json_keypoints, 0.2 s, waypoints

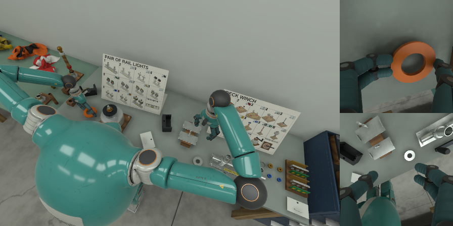R 313 -384 262, 1 0 -100, -43 -90 0, 65, tips 0 -42 145, 12 40 146, -12 40 146. L 294 331 16, -3 -16 -99, -25 -96 16, 71, tips 0 75 145, 12 -13 130, -12 -13 130. Base. Camera -119 -320 954, 54 14 -83, 37 -93 9
{"right": {"points": [311.3, -384.1, 382.2, 330.5, -346.0, 262.4, 294.5, -422.4, 262.1], "thumb": [0.0, -41.8, 145.5], "index": [11.5, 39.9, 146.4], "middle": [-11.5, 39.7, 146.3]}, "left": {"points": [298.5, 349.7, 134.2, 283.0, 287.5, 23.1, 305.7, 374.3, 8.5], "thumb": [0.0, 74.8, 145.3], "index": [11.5, -13.2, 129.9], "middle": [-11.5, -13.1, 129.8]}, "base": [0.0, 0.0, 0.000]}

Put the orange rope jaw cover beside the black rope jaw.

{"right": {"points": [311.2, -383.8, 382.3, 330.5, -345.1, 262.5, 294.4, -422.2, 262.1], "thumb": [0.0, -41.8, 145.1], "index": [11.5, 40.0, 146.4], "middle": [-11.5, 40.6, 146.3]}, "left": {"points": [299.3, 350.6, 143.5, 285.0, 295.1, 31.3, 305.1, 367.9, 18.8], "thumb": [0.0, 63.8, 149.2], "index": [11.5, -8.3, 127.5], "middle": [-11.5, -7.7, 127.4]}}
